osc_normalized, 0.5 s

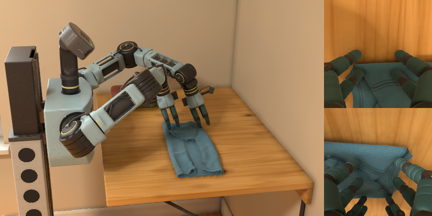R 450 140 34, 28 0 -96, 1 100 0, 49, tips 18 -33 131, 19 33 131, -19 33 131, -19 -33 131. L 576 134 34, 34 0 -94, -1 -100 0, 49, tips 19 33 131, 19 -33 131, -19 -32 131, -19 32 131. Base. Camera 101 -1553 835, 16 90 -39, 98 -17 1

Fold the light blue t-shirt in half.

[0.001, -0.006, -0.058, 0.000, 0.000, 0.000, 0.67, 0.000, 0.102, -0.019, 0.000, -0.153, -0.038, 0.000, -0.153, -0.038, 0.000, 0.153, -0.038, 0.000, -0.009, -0.054, 0.000, 0.000, 0.000, 0.28, 0.000, -0.027, 0.000, 0.000, 0.018, 0.000, 0.000, 0.021, 0.000, 0.000, -0.021, 0.000, 0.000, 0.000, 0.000]
